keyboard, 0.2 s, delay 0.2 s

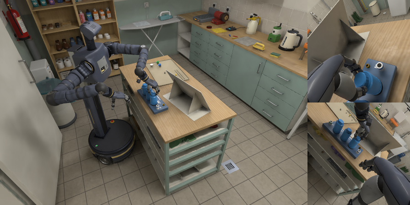R -277 837 1022, 1 100 0, 78 0 63, 96, tips 15 -12 123, 21 106 124, 4 106 125, -13 107 122, -28 104 102. L -51 941 1272, 1 100 -3, -98 1 19, 31, tips 15 -23 125, 23 -69 126, 6 -68 125, -10 -43 56, -22 -42 51. Base. Camera 1930, -3 63 78, 100 5 0

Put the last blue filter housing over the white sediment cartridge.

L> s1 e19 x15 thumb 0 -1 -1 index 0 1 -1 middle 0 1 -1
